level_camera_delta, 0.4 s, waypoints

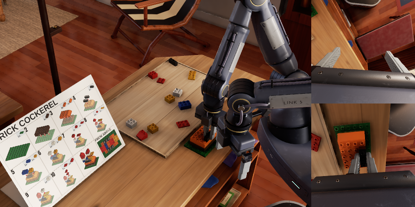R 207 1022 1062, 0 100 0, 79 0 -61, 15. L 214 817 750, 0 100 0, 38 0 -92, 110. Base. Camera 1084, 1 64 77, 100 -1 0

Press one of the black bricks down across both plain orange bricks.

R500500500500500500511 L501499500500500500500 B500500500
